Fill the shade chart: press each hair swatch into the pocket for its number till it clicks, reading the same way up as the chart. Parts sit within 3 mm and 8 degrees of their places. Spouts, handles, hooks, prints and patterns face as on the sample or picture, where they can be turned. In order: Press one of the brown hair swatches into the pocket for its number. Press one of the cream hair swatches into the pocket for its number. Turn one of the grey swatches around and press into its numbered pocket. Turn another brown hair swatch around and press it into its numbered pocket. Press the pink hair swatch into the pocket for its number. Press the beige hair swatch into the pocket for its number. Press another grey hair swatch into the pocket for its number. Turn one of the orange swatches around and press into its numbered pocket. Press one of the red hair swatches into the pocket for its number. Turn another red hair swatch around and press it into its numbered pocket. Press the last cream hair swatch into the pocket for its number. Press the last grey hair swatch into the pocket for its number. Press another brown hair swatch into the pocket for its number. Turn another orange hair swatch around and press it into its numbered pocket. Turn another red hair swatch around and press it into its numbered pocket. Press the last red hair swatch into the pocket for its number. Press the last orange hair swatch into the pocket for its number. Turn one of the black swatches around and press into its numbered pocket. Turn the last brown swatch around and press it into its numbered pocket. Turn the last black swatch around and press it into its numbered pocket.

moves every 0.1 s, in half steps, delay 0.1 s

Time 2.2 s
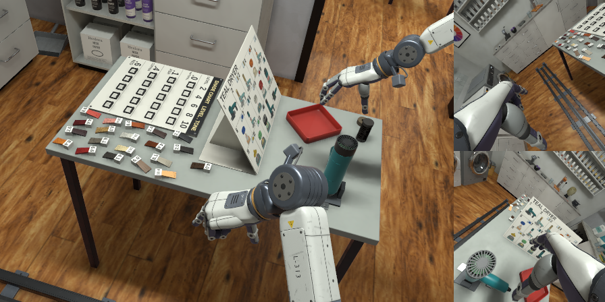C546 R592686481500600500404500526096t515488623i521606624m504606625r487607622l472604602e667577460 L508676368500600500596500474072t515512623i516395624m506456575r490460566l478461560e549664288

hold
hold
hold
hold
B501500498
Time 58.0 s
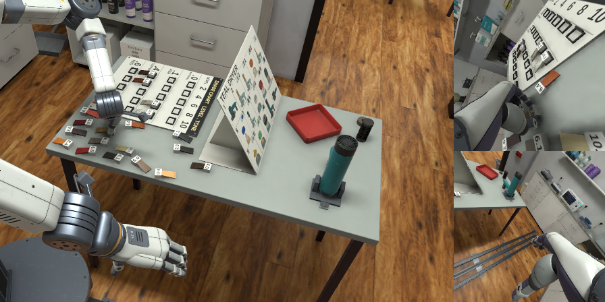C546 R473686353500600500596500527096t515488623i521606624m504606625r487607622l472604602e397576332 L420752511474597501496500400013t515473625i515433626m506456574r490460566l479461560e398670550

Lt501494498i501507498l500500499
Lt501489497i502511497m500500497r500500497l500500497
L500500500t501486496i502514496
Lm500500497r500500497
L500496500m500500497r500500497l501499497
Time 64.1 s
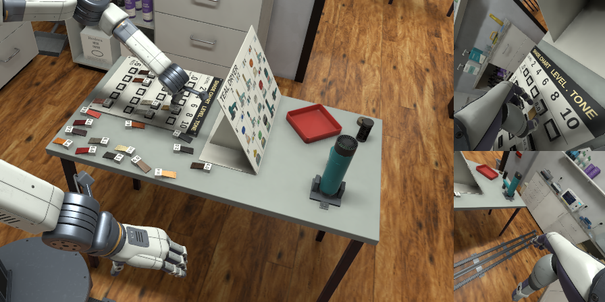C546 R473686353500600500596500527096t515488623i521606624m504606625r487607622l472604602e397576332 L468744537475597507475500403018t516476624i519431626m507456566r490458559l479459553e407660544

L410480423500494500500i498499500m499500506r500500504l500501502e486490520
L406486422r500500502l500500502e490498512
L407492421499494502500m500500502r500500502
L406496419499494502500m500500501e502508494
L406500419499494502500r500500502l500500501e520490480
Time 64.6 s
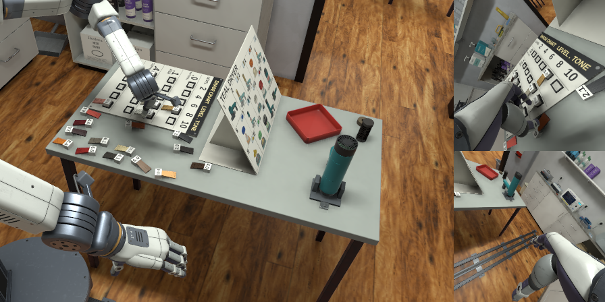C546 R473686353500600500596500527096t515488623i521606624m504606625r487607622l472604602e397576332 L446738518476597506479500402020t515478625i516429626m506456573r490459564l478460558e404658549

L409502422500494503500m500500501r500501501e529484472
L416506429500494503500e526500470
L427512438l501501501
L442518451499496502500
L457520464
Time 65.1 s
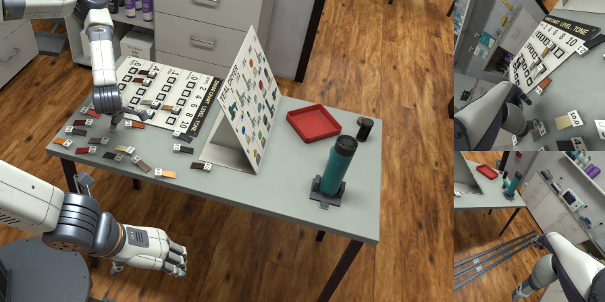C546 R473686353500600500596500527096t515488623i521606624m504606625r487607622l472604602e397576332 L423740499475597505483500401020t515478625i515429626m506456574r490460566l479461559e409660542

L477518481
L491514489
L498508496
L498504499
hold
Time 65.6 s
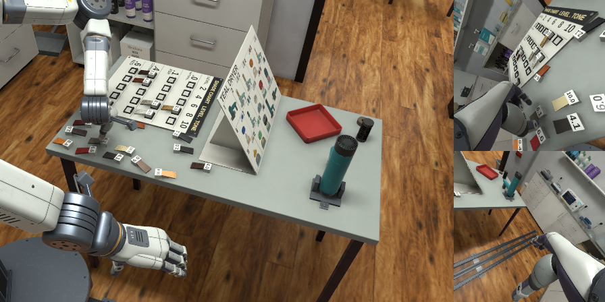C546 R473686353500600500596500527096t515488623i521606624m504606625r487607622l472604602e397576332 L419743495475597504484500401020t515478625i515429626m506456574r490460566l479461559e409664540

hold
hold
L496520507
L492538512
L492546512
L496538507t500493500i499506500
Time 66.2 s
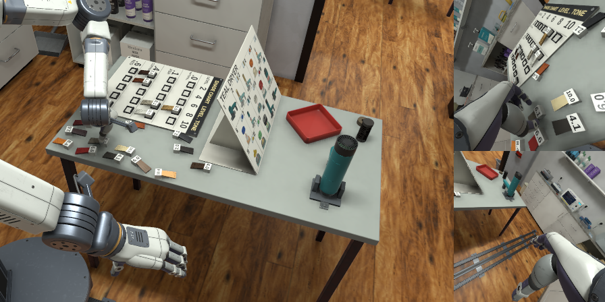C546 R473686353500600500596500527096t515488623i521606624m504606625r487607622l472604602e397576332 L418747496474597504484500401020t515478625i515429626m506456574r490460566l479461559e408665540

L499526502
L500512500t500493500i500506500
Li500505500
Lt501495498i501507498
Lt502490497i502512497m500500497r500500498l500500498
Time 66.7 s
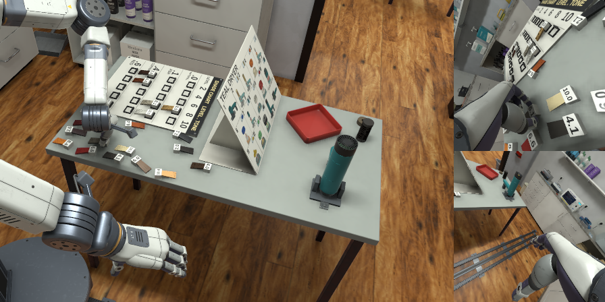C546 R473686353500600500596500527096t515488623i521606624m504606625r487607622l472604602e397576332 L418752497474597504484500401012t514472625i515433626m506456574r490460566l479461559e407668540

Lt502486495i503515495r500500497
Li502513496m500500497l501500497
L500496500t501486496i501514496m500500497r500500497l501499497
L500484500i501513496m500500497r500500497e506486500
L503470503m500500497r500500497l500500498
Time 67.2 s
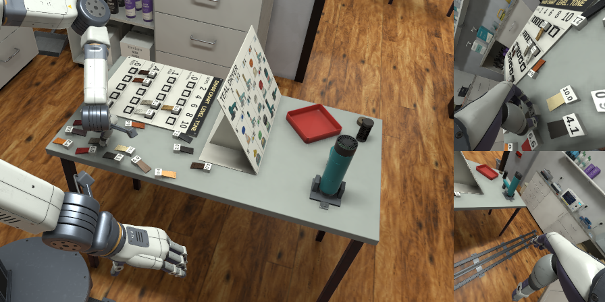C546 R473686353500600500596500527096t515488623i521606624m504606625r487607622l472604602e397576332 L418752497474597504484500401011t515471624i515435625m506456570r490460562l479461556e407668540

L513458519m500500497r500500497l500500498
L523456538
L539458565500502500500m500500497r500499497l500499498
L550468583500504500500
L557476591500506500500m500500497l500499498e471450546
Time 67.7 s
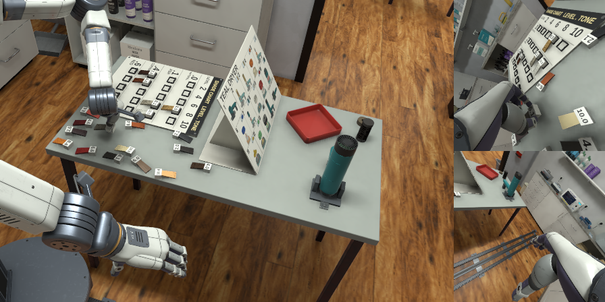C546 R473686353500600500596500527096t515488623i521606624m504606625r487607622l472604602e397576332 L423742506475597504483500401011t515471624i515435625m506456566r491460558l479460553e406660546

L558482592500506500500
L558486592m500499498r499499499l500499499
L558490595503504500500
L558494595501506498500
L558498595500506500500r500498499e483480517
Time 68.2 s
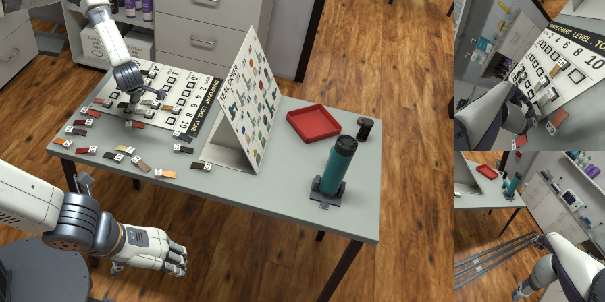C546 R473686353500600500596500527096t515488623i521606624m504606625r487607622l472604602e397576332 L439738532474597505479500402011t515471624i515435625m506455563r490459557l478459551e397650557

L558504595500506500500e488488511
L558508592501506498500e496492505
L552518584
L545522570501504498500
L532526551
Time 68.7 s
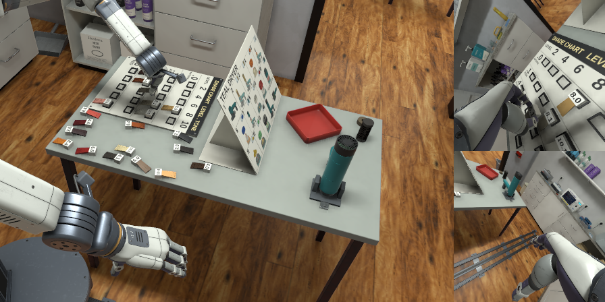C546 R473686353500600500596500527096t515488623i521606624m504606625r487607622l472604602e397577332 L452740552474596506475500403011t515471624i515435625m506455563r490457556l478459551e396648558

L521528534
L511524515
L505516507
L502508501
hold
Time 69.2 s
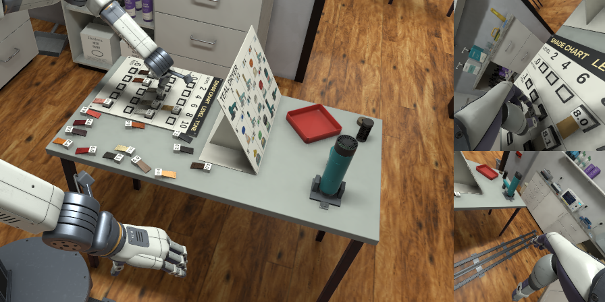C546 R473686353500600500596500527096t515488623i521606624m504606625r487607622l472604602e397577332 L456746558475597507474500403011t515471624i515435625m506455563r490457556l478459551e397652556

hold
L497510500500504500500t501484496i502516495
L497518500500506500500t502482495i503517494
L500518500
L504512498i503518495
L504508495i503517495
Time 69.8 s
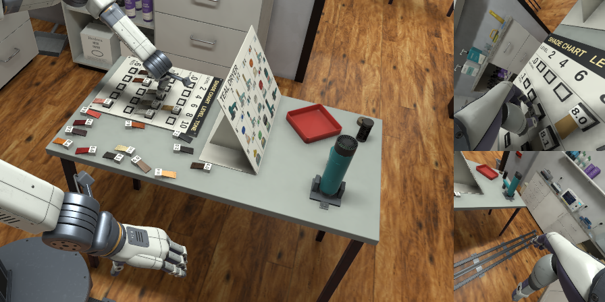C546 R473686353500600500596500527096t515488623i521606624m504606625r487607622l472604602e397577332 L456748558475597508472500404011t515471624i515435625m506455563r490457556l478459551e397654556

hold
L501502496
L500502497
L500504497
L500508500
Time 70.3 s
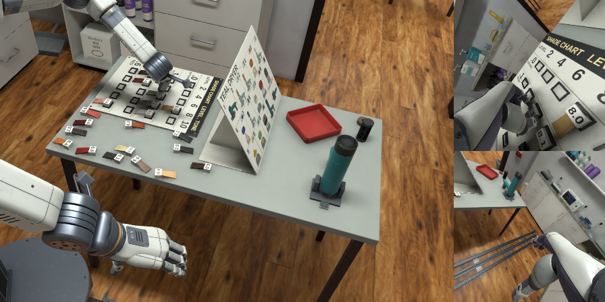C546 R473686353500600500596500527096t515488623i521606624m504606625r487607622l472604602e397577332 L456750558475597508472500404011t515471624i516435626m506455563r490457556l478459551e398655556

hold
hold
hold
hold
L500514500t504476492i504525491
L497522500t504474491i504526490
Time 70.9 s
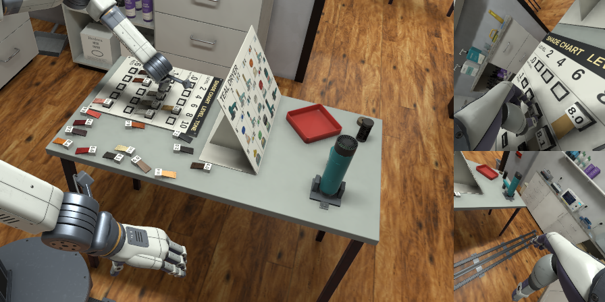C546 R473686353500600500596500527096t515488623i521606624m504606625r487607622l472604602e397577332 L456750558475597508472500404011t515471624i516435626m506455563r490457556l478459551e398655555

L497526500
L498528499
hold
hold
L497514500t503480494i503520493
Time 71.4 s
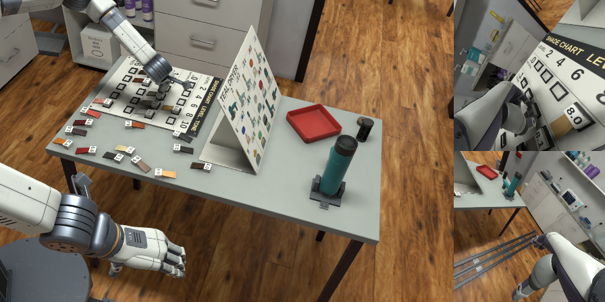C546 R472686352500600500596500527096t515488623i521606624m504606625r487607622l472604602e397577332 L456751558476597508472501404010t513470624i515435625m506455563r490457556l478459551e398656555

L499504502t501493498i501507498e499492502
L499502502t500501500i500499500
L499498502t500503500i500497500
L497486500t500504500i500495500
L497472497t501506500i500495500m500501505r500501502l500501502
